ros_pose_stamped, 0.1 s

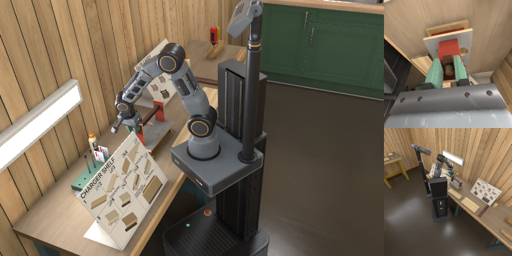R 254 -301 198, -18 -10 -98, 47 -88 0, 25. Base. Camera 844 1057 1305, -45 -65 -61, -80 59 -5
pose: {position: {x: 0.2537, y: -0.3009, z: 0.1976}, orientation: {x: 0.964, y: 0.242, z: -0.102, w: 0.027}}
gripper: {position: 0.0245}
base: {forward: 0.0000, left: 0.0000, turn_left: 0.000}

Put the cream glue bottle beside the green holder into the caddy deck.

pose: {position: {x: 0.2544, y: -0.3002, z: 0.2036}, orientation: {x: 0.964, y: 0.242, z: -0.102, w: 0.027}}
base: {forward: 0.0001, left: 0.0000, turn_left: 0.000}
